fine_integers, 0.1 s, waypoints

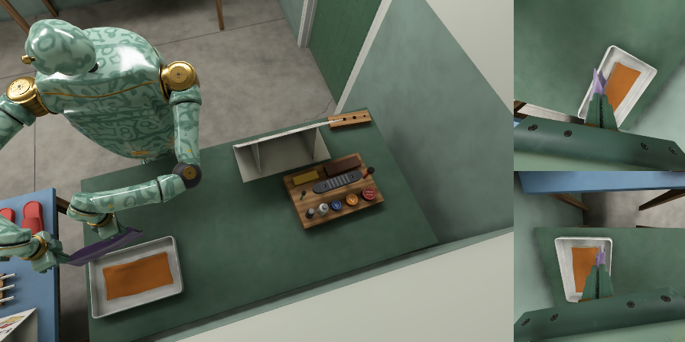R 546 -207 1027, 11 4 -99, -92 -37 -11, 2. L 476 -23 1032, 11 4 -99, 92 36 12, 2. Base. Camera 729 406 2000, -39 5 -92, 13 99 0
54572,-20677,102668,-25254,16999,-963,215,47647,-2335,103181,17301,25375,1525,214,0,0,0

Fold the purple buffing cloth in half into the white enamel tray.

56702,-18976,101485,-24617,17341,-1436,0,50471,-402,101974,17576,24839,1973,61,-2,-3,0
